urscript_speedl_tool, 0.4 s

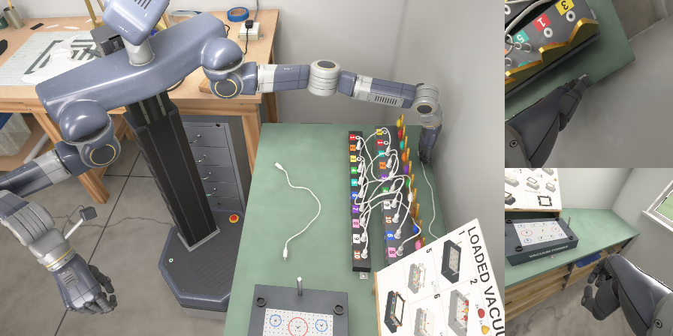R -392 773 339, 23 97 11, 44 0 -90, 0, tips 18 36 106, 18 57 108, 6 44 75, -10 40 66, -22 39 60. L 545 930 889, 87 49 3, 49 -87 -6, 29, tips 55 -104 74, 27 -144 97, 4 -153 102, -18 -145 98, -40 -123 85. Base. Camera 1032, -8 74 66, 99 11 0

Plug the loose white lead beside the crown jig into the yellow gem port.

speedl(in_tool([0.000, 0.000, 0.000, 0.00, 0.00, 0.00]), a=5) # right
rq_move(255) # right
set_thumb([0.000, 0.000, 0.000]) # right
set_index([0.000, 0.000, 0.000]) # right
set_middle([0.000, 0.000, 0.000]) # right
set_ring([0.000, 0.000, 0.000]) # right
set_little([0.000, 0.000, 0.000]) # right
speedl(in_tool([0.009, -0.017, 0.009, 0.00, 0.00, 0.00]), a=5) # left
rq_move(177) # left
set_thumb([0.000, 0.000, 0.000]) # left
set_index([0.000, 0.000, 0.000]) # left
set_middle([0.000, 0.000, 0.000]) # left
set_ring([0.000, 0.000, 0.000]) # left
set_little([0.000, 0.000, 0.000]) # left
set_base([0.000, 0.000, 0.000])
